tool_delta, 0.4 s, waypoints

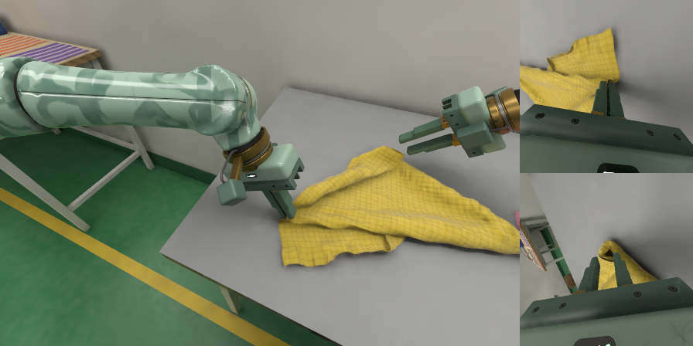R 313 287 342, -56 75 34, 70 65 -29, 25. L 48 318 199, 46 86 -20, -78 51 36, 2. Base. Head 0 48. Camera 489, 0 74 67, 100 0 0

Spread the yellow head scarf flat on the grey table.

R499497471500500500506 L501500499500500500503 B500500500 E500500
